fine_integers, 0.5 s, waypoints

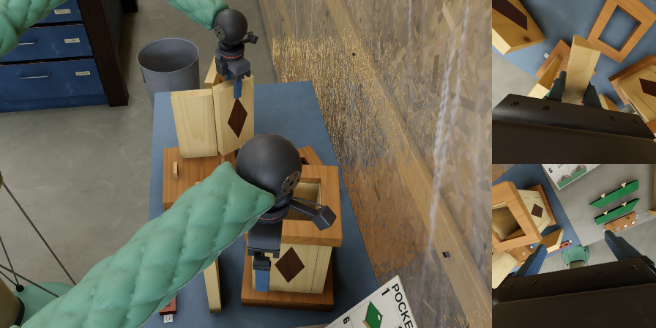R 871 -172 512, 0 0 -100, 0 -100 0, 110. L 718 480 326, 0 1 -100, 66 -75 0, 30. Camera 901 -590 1175, -10 67 -73, 99 12 -2
87069,-17179,51198,31397,-10,-35,11000,71834,47953,32647,-29315,-11145,-29,2986

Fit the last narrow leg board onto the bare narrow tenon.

87043,-17202,51172,31393,-12,-28,11000,62708,33499,32051,-31103,-4073,-9,0
